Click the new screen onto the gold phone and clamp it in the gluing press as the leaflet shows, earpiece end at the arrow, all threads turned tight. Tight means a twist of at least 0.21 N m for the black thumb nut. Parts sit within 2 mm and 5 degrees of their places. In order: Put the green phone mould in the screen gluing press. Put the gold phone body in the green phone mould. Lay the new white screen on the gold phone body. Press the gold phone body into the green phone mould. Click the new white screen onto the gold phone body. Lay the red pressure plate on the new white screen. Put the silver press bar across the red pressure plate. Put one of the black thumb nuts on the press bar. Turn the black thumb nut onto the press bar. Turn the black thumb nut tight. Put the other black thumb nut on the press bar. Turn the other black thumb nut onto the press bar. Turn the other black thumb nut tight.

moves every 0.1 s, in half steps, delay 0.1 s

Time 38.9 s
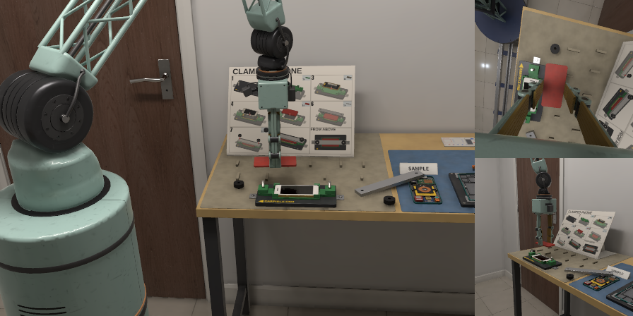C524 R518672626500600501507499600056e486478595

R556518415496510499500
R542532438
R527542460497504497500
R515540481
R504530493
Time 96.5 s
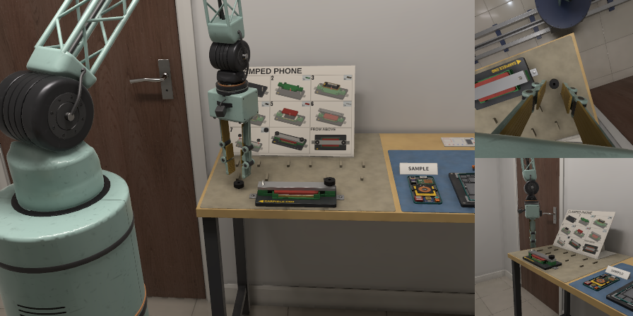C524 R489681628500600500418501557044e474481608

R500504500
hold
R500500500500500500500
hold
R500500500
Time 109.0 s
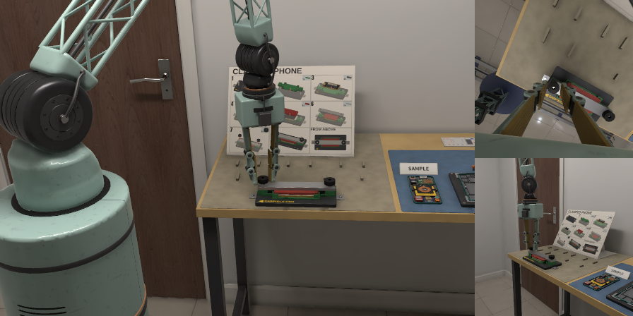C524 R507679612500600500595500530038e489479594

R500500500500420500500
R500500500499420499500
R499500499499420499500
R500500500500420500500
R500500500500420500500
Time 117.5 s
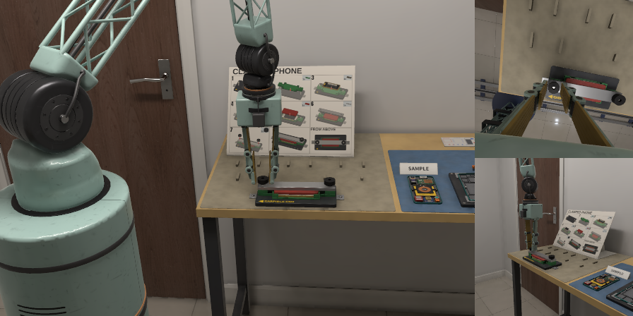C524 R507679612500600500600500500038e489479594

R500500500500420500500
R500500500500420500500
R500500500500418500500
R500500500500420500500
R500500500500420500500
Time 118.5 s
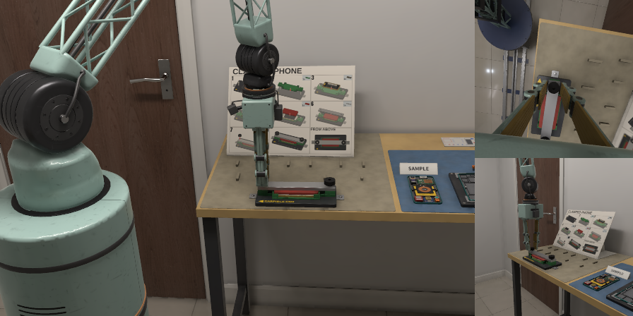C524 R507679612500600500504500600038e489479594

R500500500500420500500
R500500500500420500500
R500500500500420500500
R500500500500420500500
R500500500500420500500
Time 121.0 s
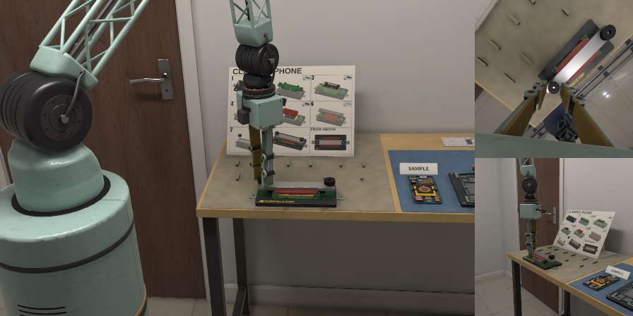C524 R507679612500600500547500412037e489479594

hold
hold
R500500500500514500500
R500500500500546500500
R500500500500572500500
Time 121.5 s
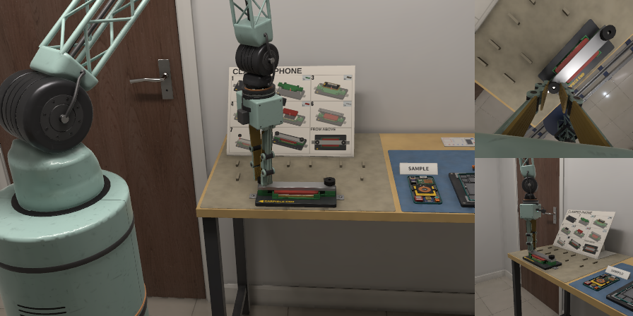C524 R507679612500600500544500410030e489479594

R500500500500580500500
R500500500500580500500
R500500500500582500500
R500500500500582500500
R500500500500582500500
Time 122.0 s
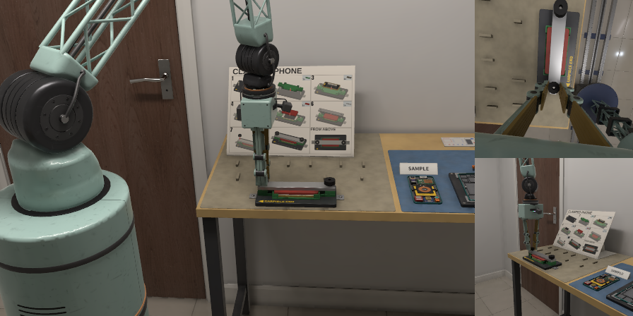C524 R507679612500600500473500404030e489479594

R500500500500582500500
R500500500500580500500
R500500500500580500500
R500500500500582500500
R500500500500582500500
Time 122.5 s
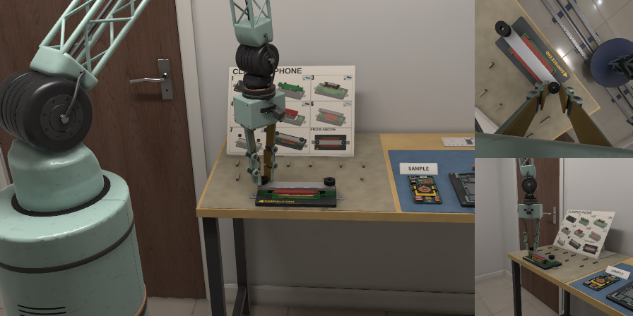C524 R507679612500600500414500450030e489479594

R500500500500582500500
R500500500500582500500
R500500500500580500500
R500500500500580500500
R500500500500580500500
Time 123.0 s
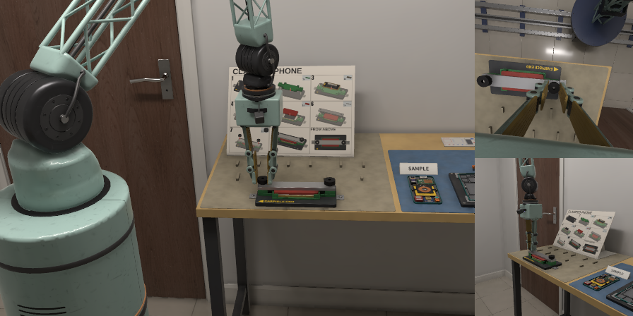C524 R507679612500600500403500525030e489479594

R500500500500582500500
R500500500500582500500
R500500500500582500500
R500500500500582500500
R500500500500582500500
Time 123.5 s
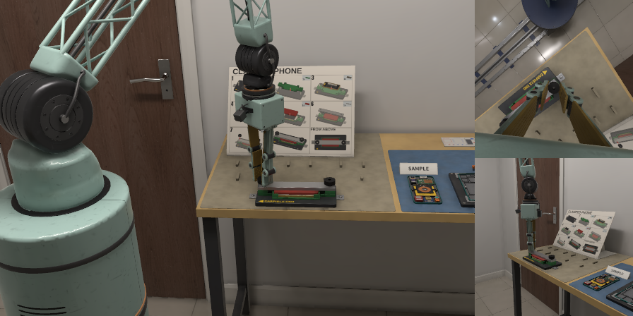C524 R507680612500600500448500585030e489479594

R500500500500582500500
R500500500500582500500
R500500500500580500500
R500500500500580500500
R500500500500582500500
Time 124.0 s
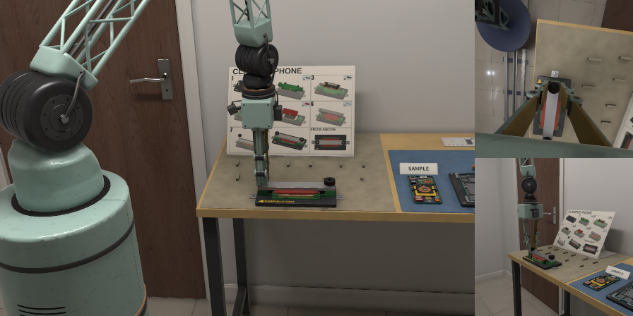C524 R507680612500600500523500597030e489480594

R500500500500582500500
R500500500500582500500
R500500500500582500500
R500500500500582500500
R500500500500580500500
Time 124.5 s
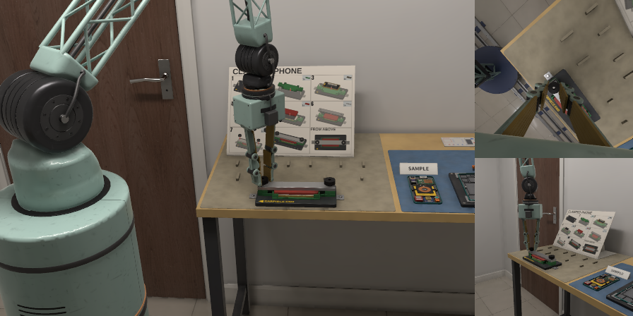C524 R507680612500600500584500554030e489480594

R500500500500580500500
R500500500500582500500
R500500500500582500500
R500500500500580500500
R500500500500562500500
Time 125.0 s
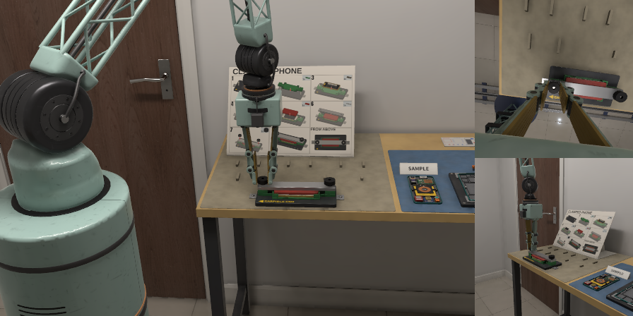C524 R507680612500600500598500480030e489480594

R500500500500542500510
R500500500500522500508
hold
hold
hold
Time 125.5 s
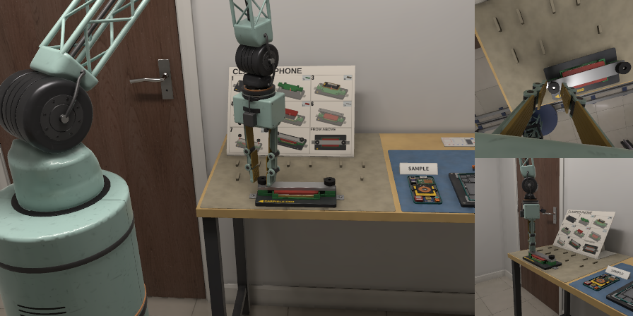C524 R507680612500600500585500447040e489480594

hold
hold
hold
R500500500500466500500
R500500500500432500500
R500500500500418500500
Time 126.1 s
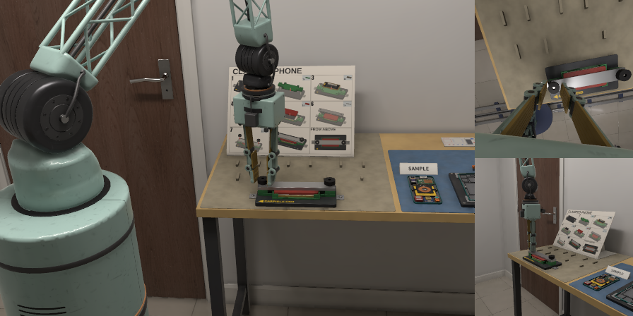C524 R507680612500600500593500463038e489480594

R500500500500418500500
R500500500500420500500
R500500500500420500500
R500500500500418500500
R500500500500418500500
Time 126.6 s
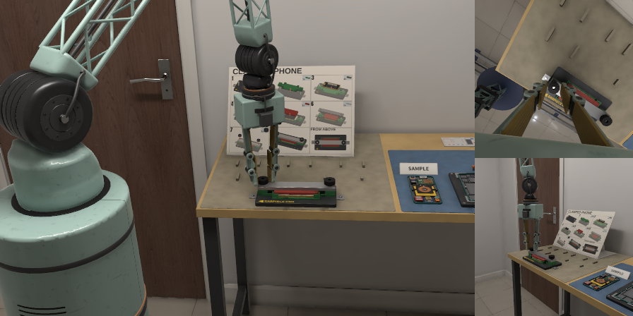C524 R507680612500600500592500538038e489480594

R500500500500420500500
R500500500500420500500
R500500500500420500500
R500500500500420500500
R500500500500420500500
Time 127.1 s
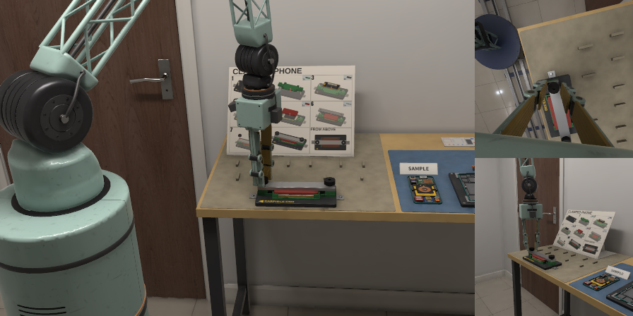C524 R507680612500600500540500592038e489480594

R500500500500420500500
R500500500500418500500
R500500500500418500500
R500500500500420500500
R501500499500420500500
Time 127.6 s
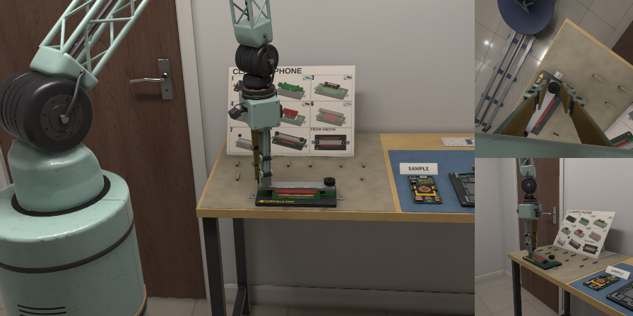C524 R506680612500600500465500594038e489480594

R501500499500420500500
R500500500500418500500
R499500501499418499500
R500500500499420499500
R500500500500420500500
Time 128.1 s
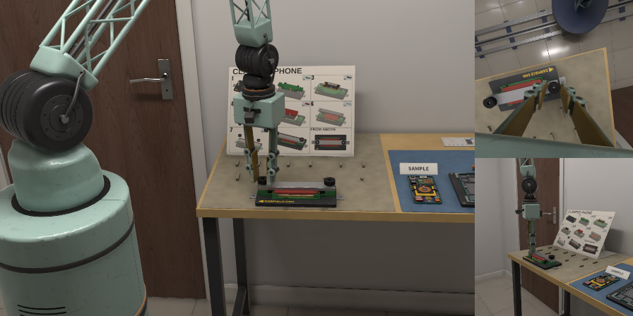C524 R507680612500600500409500542038e489480594

R500500500500420500500
R500500500500418500500
R500500500500418500500
R501500499500420500500
R500500500500420500500
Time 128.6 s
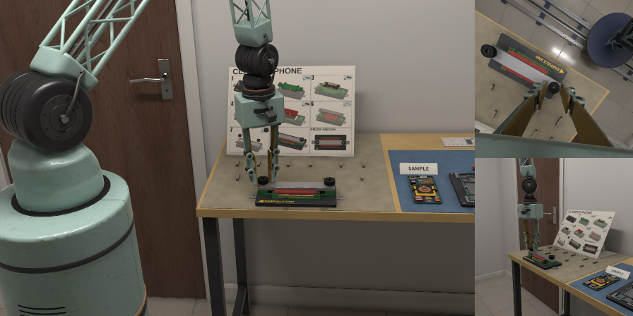C524 R507680612500600500405500467038e489480594

R500500500500420500500
R500500500500420500500
R500500500500420500500
R500500500500420500500
R500500500500420500500
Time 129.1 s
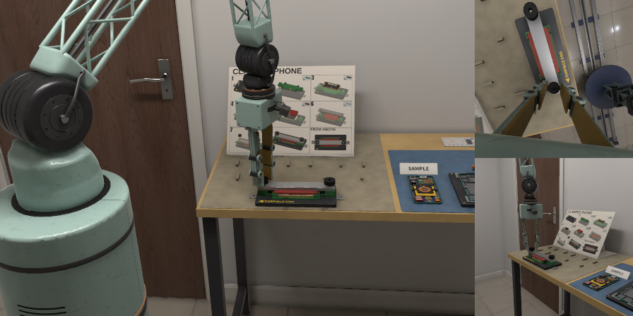C524 R507680612500600500454500411038e489480594

R500500500500418500500
R500500500500418500500
R500500500500420500500
R500500500500420500500
R500500500500432500483
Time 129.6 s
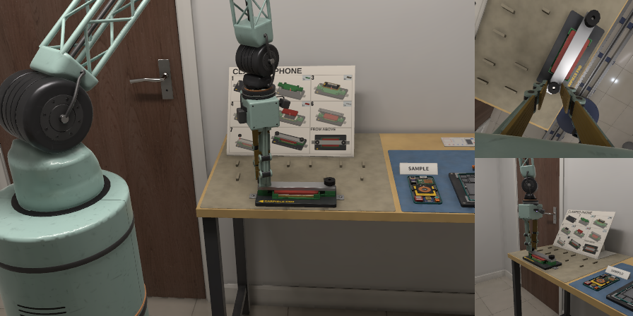C524 R507680612500600500529500404038e489480594

R500500500500464500500
R500500500500490500500
hold
hold
hold
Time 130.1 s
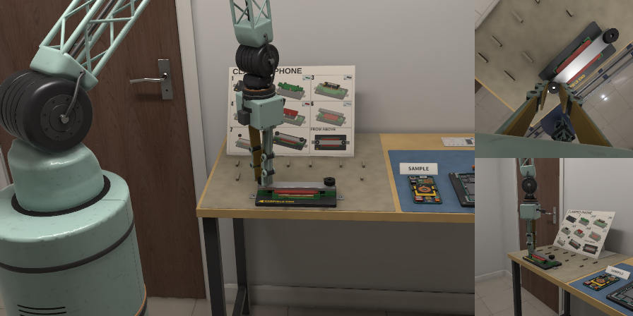C524 R507680612500600500551500414030e489480594

R500500500500514500500
R500500500500546500500
R500500500500572500500
R500500500500580500500
R500500500500582500500
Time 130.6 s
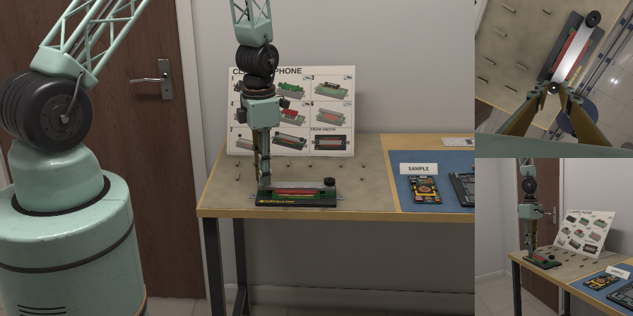C524 R507680612500600500515500401030e489480594

R500500500500582500500
R500500500500582500500
R500500500500582500500
R500500500500582500500
R500500500500582500500
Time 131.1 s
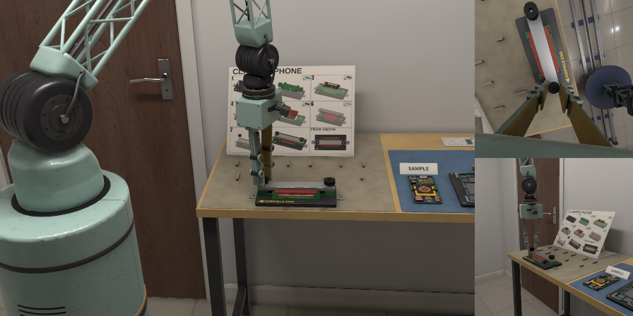C524 R507680612500600500442500419030e489480594

R500500500500582500500
R500500500500582500500
R500500500500582500500
R500500500500582500500
R500500500500582500500
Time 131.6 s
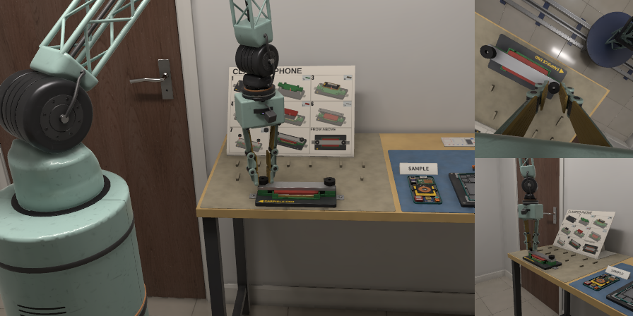C524 R507680612500600500401500483030e489480594

R500500500500582500500
R500500500500582500500
R500500500500582500500
R500500500500582500500
R500500500500582500500
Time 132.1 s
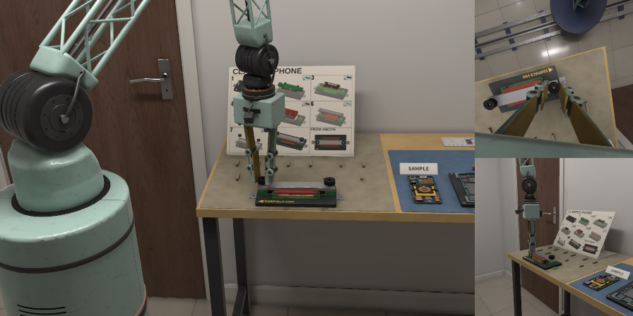C524 R507680612500600500418500558030e489480594

R500500500500582500500
R500500500500582500500
R500500500500582500500
R500500500500582500500
R500500500500582500500
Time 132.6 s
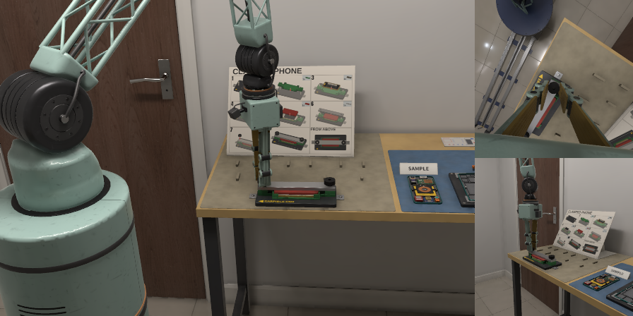C524 R506680612500600500482500598030e489480594

R500500500500582500500
R500500500500582500500
R500500500500582500500
R500500500500582500500
R500500500500582500500
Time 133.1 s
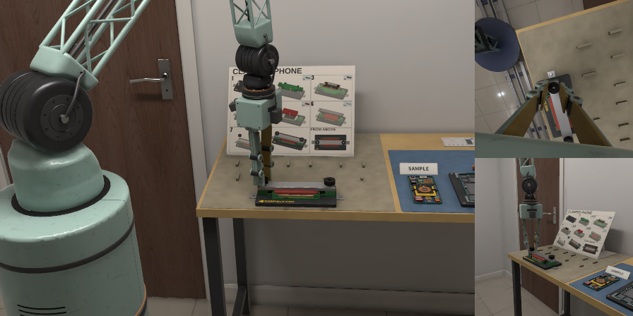C524 R507680612500600500557500582030e489480594

R500500500500582500500
R500500500500582500500
R500500500500582500500
R500500500500582500500
R500500500500582500500
